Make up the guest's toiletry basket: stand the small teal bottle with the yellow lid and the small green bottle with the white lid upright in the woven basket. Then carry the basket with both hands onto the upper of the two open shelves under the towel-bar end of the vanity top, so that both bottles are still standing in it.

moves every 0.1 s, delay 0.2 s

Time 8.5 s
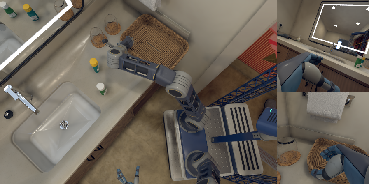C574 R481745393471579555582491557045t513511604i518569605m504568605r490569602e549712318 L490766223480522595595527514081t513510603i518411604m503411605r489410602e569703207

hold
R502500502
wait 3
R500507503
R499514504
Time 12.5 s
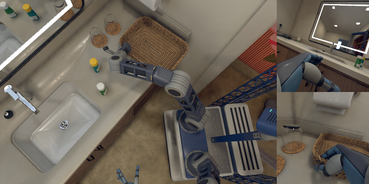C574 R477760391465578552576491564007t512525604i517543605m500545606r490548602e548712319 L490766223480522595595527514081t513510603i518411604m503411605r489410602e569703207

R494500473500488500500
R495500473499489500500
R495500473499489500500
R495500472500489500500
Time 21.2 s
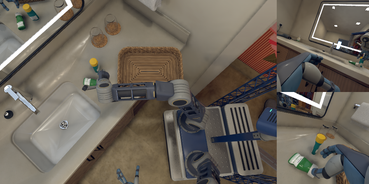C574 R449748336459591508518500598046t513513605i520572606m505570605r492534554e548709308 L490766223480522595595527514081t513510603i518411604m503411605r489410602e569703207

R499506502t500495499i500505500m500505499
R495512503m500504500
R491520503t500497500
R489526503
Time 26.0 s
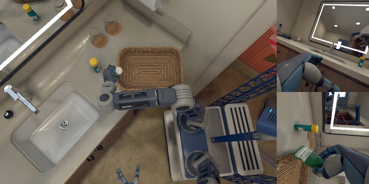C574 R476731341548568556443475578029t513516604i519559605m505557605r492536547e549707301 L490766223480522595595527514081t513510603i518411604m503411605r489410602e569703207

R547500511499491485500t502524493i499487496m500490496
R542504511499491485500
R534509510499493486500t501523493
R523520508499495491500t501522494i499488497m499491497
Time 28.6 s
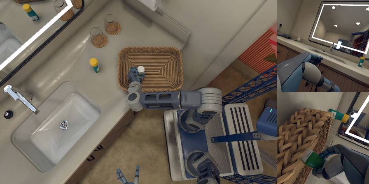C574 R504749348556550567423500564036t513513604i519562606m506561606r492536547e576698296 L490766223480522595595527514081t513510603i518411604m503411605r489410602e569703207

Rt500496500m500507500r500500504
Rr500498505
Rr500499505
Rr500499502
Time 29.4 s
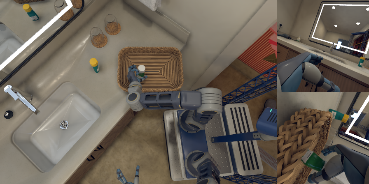C574 R504749348556550566423500564070t513498604i520581606m506581606r492534556e576698296 L490766223480522595595527514081t513510603i518411604m503411605r489410602e569703207

R495494494
R494492493
R491485489
R488480486500500501500
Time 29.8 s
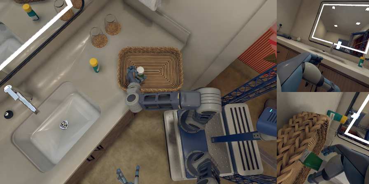C574 R502747346556550567423500564070t513498604i520581606m506581606r492534555e575698296 L490766223480522595595527514081t513510603i518411604m503411605r489410602e569703207

R489481489498502505500
R491486494497504509500
R494492499496505513500
R496497502495506516500
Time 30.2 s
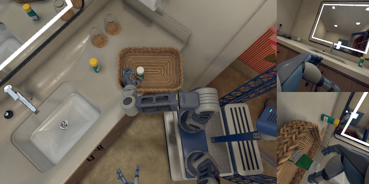C574 R497740340555552565424498565070t513498604i520581606m506581606r492534555e573699296 L490766223480522595595527514081t513510603i518411604m503411605r489410602e569703207

R497498504494506517500
R497498505494506517500
R497498505495507517500
R496499505495507517500
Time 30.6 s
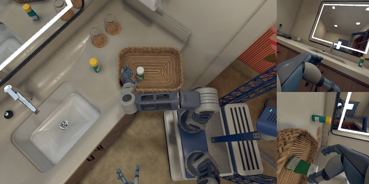C574 R494738340547568557431487572070t513498604i520581606m506581606r492534555e573699296 L490766223480522595595527514081t513510603i518411604m503411605r489410602e569703207

R495499505494506517500
R495499505494506517500
R494500505494506517500
R493500506494506517500
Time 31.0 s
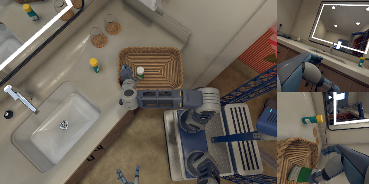C574 R492738341533582547443478579070t513498604i520581606m506581606r492534555e575699296 L490766223480522595595527514081t513510603i518411604m503411605r489410602e569703207

R492500506494506517500
R489499507494506516500
R483500510494506516500
R477501513494506517500
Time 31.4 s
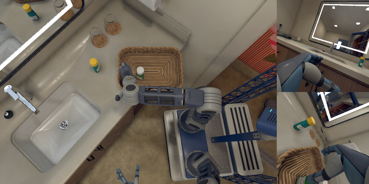C574 R488739343514592537458472586070t513498604i520581606m506581606r492534555e576698296 L490766223480522595595527514081t513510603i518411604m503411605r489410602e569703207

R471502515495506517500
R469501515495507517500
R474501512495507517500
R483501509496507517500
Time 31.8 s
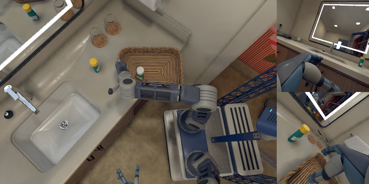C574 R477739347494596528473471592070t513498604i520581606m506581606r492534555e571700299 L490766223480522595595527514081t513510603i518411604m503411605r489410602e569703207

R489500507496507517500
R492501506496507517500
R494501505496507517500
R495501504496507517500
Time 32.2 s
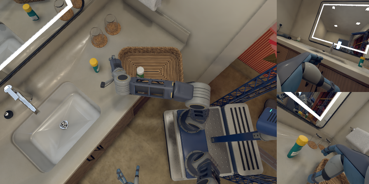C574 R467739351473593523490473596070t513498604i520581606m506581606r492534555e566701302 L490766223480522595595527514081t513510603i518411604m503411605r489410602e569703207

R495501504496507517500
R496501504496507517500
R497501503496506517500
R497501502496506517500
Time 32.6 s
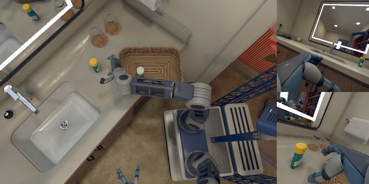C574 R464739352453585522507479597070t513498604i520581606m506581606r492534555e567701302 L490766223480522595595527514081t513510603i518411604m503411605r489410602e569703207

R497502503496507517500
R497502503496507517500
R497501502496506516500
R498501502496506514500
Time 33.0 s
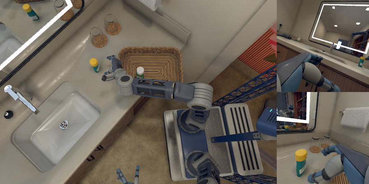C574 R461740353435572523521488597070t513498604i520581606m506581606r492534555e568700301 L490766223480522595595527514081t513510603i518411604m503411605r489410602e569703207

R499501502497505511500
R499501502498503508500
hold
hold
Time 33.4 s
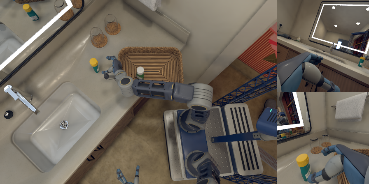C574 R460740354424560525530498595070t513498604i520581606m506581606r492534555e568700301 L490766223480522595595527514081t513510603i518411604m503411605r489410602e569703207

hold
R496504503t500504501i500499500m499499500
R490508505t500509501i500497501m499497500r500500499
R484513508t500504500i500499500m500499499r500500499
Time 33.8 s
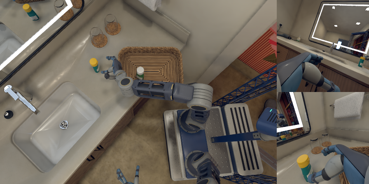C574 R459740354421556526531500595070t513498604i520581606m506581606r492534555e568700301 L490766223480522595595527514081t513510603i518411604m503411605r489410602e569703207

R480516509t500509500i500496500m500496499r500500498
R480516509t500498499i500498499m500498500r500500501e477510513
R483513508t500500499i500501500r500500501
R486511507t500508499i500497500m500494500r500501500
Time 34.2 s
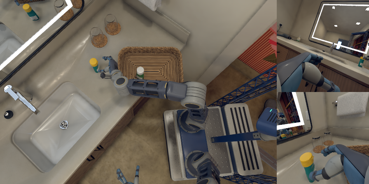C574 R454744356422556526531500595062t513504605i520579606m505579605r492534555e561703304 L490766223480522595595527514081t513510603i518411604m503411605r489410602e569703207

R487509505t500502500i500499500m500498500r500500501
R490508505t500509500i500493500m500495500r500500499
R493506504t500497500i500501500m500499500r500500501
R496504503t500497500i500498500
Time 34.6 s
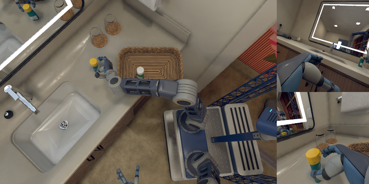C574 R446750359422556526531500595053t513510604i519575606m505574605r492534555e553706307 L490766223480522595595527514081t513510603i518411604m503411605r489410602e569703207

Rr500500501
hold
hold
Rt500512500i500490500m500488500
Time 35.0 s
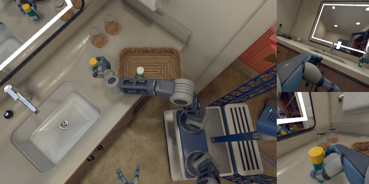C574 R443752360421556526531500595053t513507604i519573606m505573605r492534556e551708308 L490766223480522595595527514081t513510603i518411604m503411605r489410602e569703207

Ri500489500
Rt500512500i500490500m500488500
Rt500510500i500487500m500488500
Rt500503499i500499499m500498499
Rt500510498i500497499m500496498r500500498
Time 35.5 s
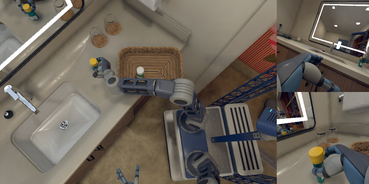C574 R443752360421556526531500595035t513516605i519563606m505563606r492534556e551708308 L490766223480522595595527514081t513510603i518411604m503411605r489410602e569703207

Rt501518496i499496498m500495497
Rt501518496i499494499m500493498r500500497
R501496501t501518496i499491498m500490497
R502489501i499490498r500500498
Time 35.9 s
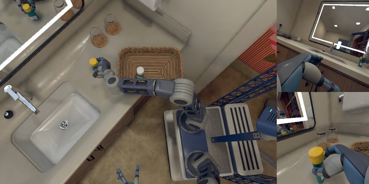C574 R443752360421556526531500595034t513516605i520562605m505562605r492534554e551708308 L490766223480522595595527514081t513510603i518411604m503411605r489410602e569703207

R504478501r500500498
R505467501r500500498
R508461501
R512460501r500500498
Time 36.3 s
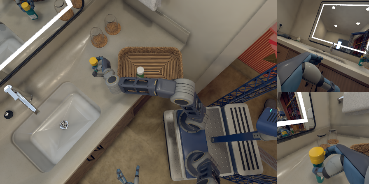C574 R444747360422556526531500595033t513517605i520562605m506562605r492534552e552707308 L490766223480522595595527514081t513510603i518411604m503411605r489410602e569703207

R522467503500502500500
R535481506500505500500
R545492507500507501500r500501498
R549498507500508500500
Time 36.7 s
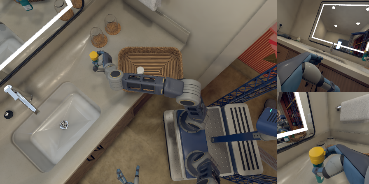C574 R449731360422556527532500595032t513517605i520562605m506562605r492534550e559704306 L490766223480522595595527514081t513510603i518411604m503411605r489410602e569703207

R551500508500508500500
R551500508500507500500
R551500507500507500500r500501499
R551500507500507500500
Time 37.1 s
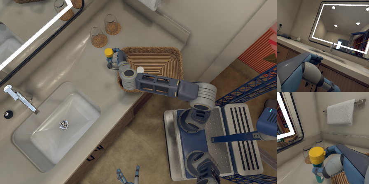C574 R469729363425556535543500590032t513517605i520562605m506562605r492535548e573699300 L490766223480522595595527514081t513510603i518411604m503411605r489410602e569703206

R551500506499508500500
R551500503499508499500
R551501499500507499500
R550502494500507500500
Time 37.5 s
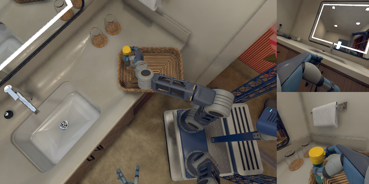C574 R491729366429555543552500586032t513517605i520562605m506562605r492536547e588697293 L490766223480522595595527514081t513510603i518411604m503411605r489410602e569703207

R548503490500507500500t502518495m499490497
R546505487500507500500e529507476
R540511488499506500500
R530519493
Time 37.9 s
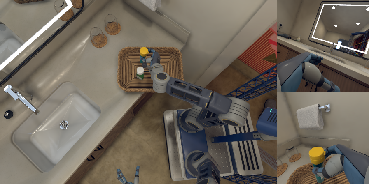C574 R513730363434556550561500580032t513517605i520562605m505562605r492536547e602698283 L490766223480522595595527514081t513510603i518411604m503411605r489410602e569703207

R520522497
R512520499500501499500
R506513500
R502506501
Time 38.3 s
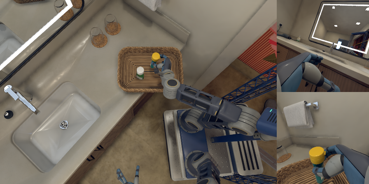C574 R526737359436556553564500576032t513517604i520562605m505562605r492536547e611701276 L490766223480522595595527514081t513510603i518411604m503411605r489410602e569703207

hold
hold
hold
R501505501
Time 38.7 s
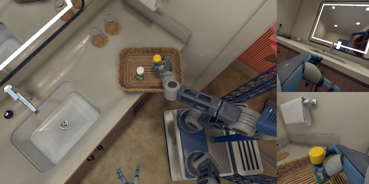C574 R527740359437556554565500576032t513517604i520562605m505562605r492536547e611701276 L490766223480522595595527514081t513510603i518411604m503411605r489410602e569703207

R501511501
R501516501
R501517501
R501514501
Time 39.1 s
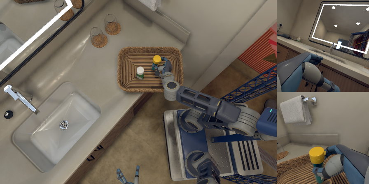C574 R527743359437556554565500576032t513517604i520562605m505562605r492536547e611701276 L490766223480522595595527514081t513510603i518411604m503411605r489410602e569703207

R501510501
R501506501
Rt501513498i499493499m500493498
Rt500505500i500498500m500497500
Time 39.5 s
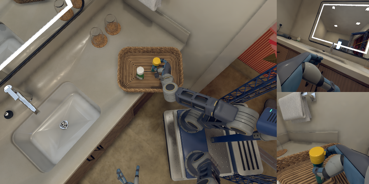C574 R527749359437556554565500576032t513517604i520562605m505562605r492536547e609701277 L490766223480522595595527514081t513510603i518411604m503411605r489410602e569703207

Rt500499500i500501500m500501500
Rt500497500i500503500m500503500
Rt500496500i500505500m500505500
Rt500489500i500511500m500512500r500499504
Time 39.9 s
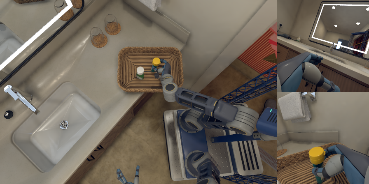C574 R527749359437556554565500576035t513515605i520563606m505563606r492536547e609701277 L490766223480522595595527514081t513510603i518411604m503411605r489410602e569703207

Rt500491500i500509500m500509500r500498505
Rr500498506
Rt500498500r500499505
hold
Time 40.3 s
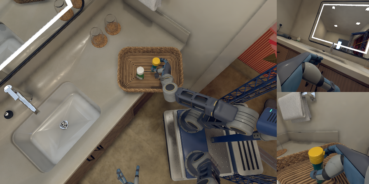C574 R527749359437556554565500576054t513506605i520573606m505573606r492534551e609701277 L490766223480522595595527514081t513510603i518411604m503411605r489410602e569703207

Rr500500502
hold
hold
R502499501t500498500i500502500m500502500 L501499502r500501500
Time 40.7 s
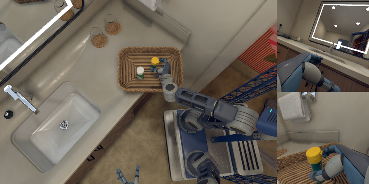C574 R527749359437556554565500576056t513505605i520574606m505573606r492534555e609701277 L490766223480522595595527514081t513510603i518411604m503411605r489410602e569703207

R505495498t500495500i500505500m500505500 L501497506498500498500
R507492496 L501496511496500497500
R505494497e508502501 L501496509
Re506500509
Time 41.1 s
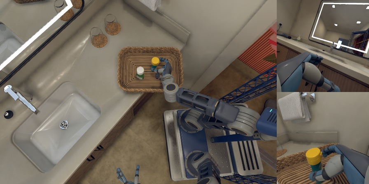C574 R529748358437556554565500576062t513502605i520577606m505576606r492534555e610701276 L490766224480525595596526513081t513510603i518411604m503411605r489411602e570703207

Re505499513 L501499501499500500500
R501500501e505499514
Re505499514
R504497499e508500513 L501498505498499499500t500498500i500501500m500501500r500501500
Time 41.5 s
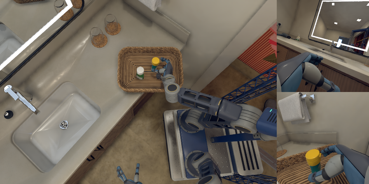C574 R529747358437556554565500576066t513500605i520578606m505578606r492534555e613701278 L490765226481527594596525513081t513510603i518411604m503411605r489411602e572702210

R511488493e520505510 L502493517494499495500t500492502i500505501m500503500
R517480488500501500500e526508504 L502488530489499492500t500497501i500503501m500504500r500503500
R517481488499504500500 L502485540486499490500
R515486491497507500500 L501483546485500490500t500499500i500502500m500500501r500504500
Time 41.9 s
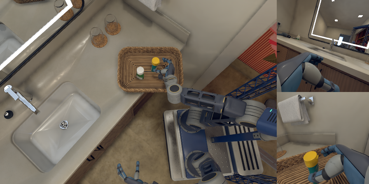C574 R532743355437556554565500576066t513500605i520578606m505578606r492534555e619702283 L491764230481533592597521512081t513506604i518414605m503412605r489412602e575701213

R511494496496512499500 L501482550484500491500t500491501i500506501m500501500
R508499500496516498500e482493506 L500482552484500491500t500496500i500504500m500505500r500504500
R508502502496517498500 L499483554485500492500m500504500
R508502501495517498500 L498485555486501494500t500500499i500502500m500505500r500504500
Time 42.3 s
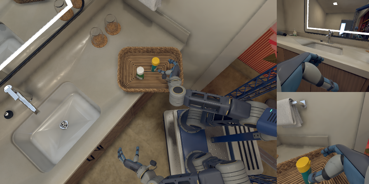C574 R538738352446559560575502566066t513500605i520578606m505578606r492534555e623704283 L491757250488556582599509509073t513502605i518418606m503414606r490416602e591697225

R509502502495518498500 L498486555487501495500t500499500i500501500m500501500r500503500
R510503502496517498500 L496487554489501496500t500489501i500506501m500503500r500505500
R512503503496516498500 L496488551491501497500t500497500i500503500m500505500
R512503503496515498500 L496490548492501498500t500492500i500503500m500502500r500503500
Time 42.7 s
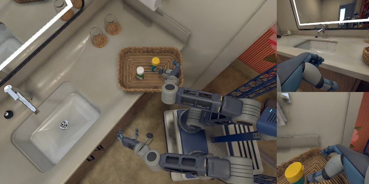C574 R542739353464565567590503544066t513500605i520578606m505578606r492534555e614701285 L490752272495572569600501506068t513500605i518420606m503419606r490420602e596697229

R515503503497514499500 L495491546493502499500t500502499i500498499m500502500r500502500
R518505503497514499500 L495492544494502500500t500500499i500502500m500504500r500502500
R522506504497514498500 L494493545495501500500t500495500m500503500r500504500
R529507505498514498500 L492493550495501500500t500498500i500501500r500502500
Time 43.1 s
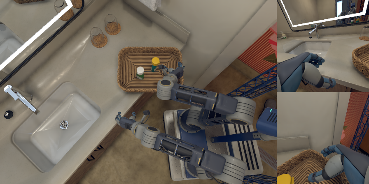C574 R548741353481569570597503524066t513500605i520578606m505578606r492534555e608699286 L487748292498580561600500503059t513495605i518423606m503422606r490424602e589698229

R531507504498513498500 L491494553495501500500t500496500i500503500m500505500r500505500
R525506503498510499500 L490495554496501501500
R516504503499506499500 L489496554497501501500i500503500m500505500r500504500
L489496554i500503500
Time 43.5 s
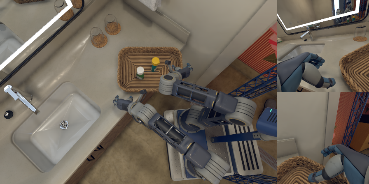C574 R560744355497571570600500504066t513500605i520578606m505578606r492534555e608699285 L484745314500584555600499501052t513492604i518426606m503427606r490428602e573700232

R503501501500501500500 L488497553499500501500i500503500
L488498549i500503500
L490499542500500500500t500495500i500501500m500502500
L493500531t499500500i500501500m500501500
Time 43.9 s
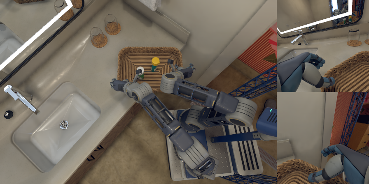C574 R563744355500572570600500500066t513500605i520578606m505578606r492534555e608699285 L478743336500585552600500501048t513490604i518430606m504431606r490431602e558708245

L495500520
Lt500502500
L500500503
hold
